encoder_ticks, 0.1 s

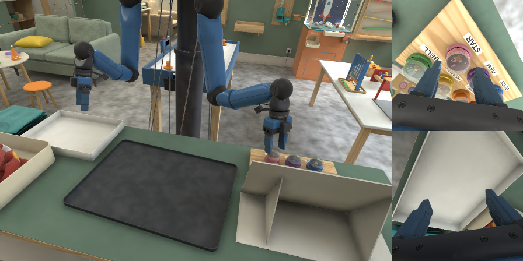R joints -10 5 125 0 -112 35, 478 -145 134, 31 5 -95, 39 90 18, 94. L joints 73 9 112 3 -111 -12, 215 621 91, 9 16 -98, -87 50 0, 57. Torso joints 665. Base. Camera 994 745 625, -71 -44 -55, -55 84 4
1934,2103,3472,2048,775,2447,94,2876,2155,3321,2077,788,1915,57,665,0,0,2048

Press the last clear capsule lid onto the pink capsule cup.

1934,2103,3472,2048,775,2446,94,2886,2144,3408,2078,763,1907,57,665,0,0,2048
